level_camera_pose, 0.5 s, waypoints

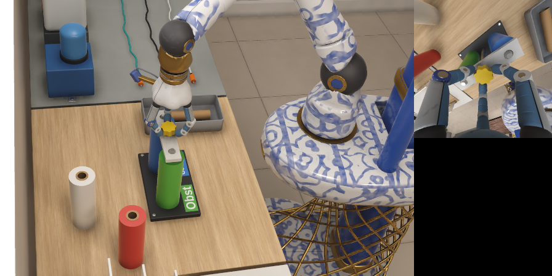R 17 1000 1045, -1 100 0, 80 1 59, 36, tips 0 -25 147, 23 13 147, -22 13 147. Base. Camera 1212, 7 70 71, 99 -11 0
R504750511499600500580501559036t500500500i500500500m500500500 B500500500

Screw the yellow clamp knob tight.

R504750511500600500599500490016t500507497i489495496m510494496
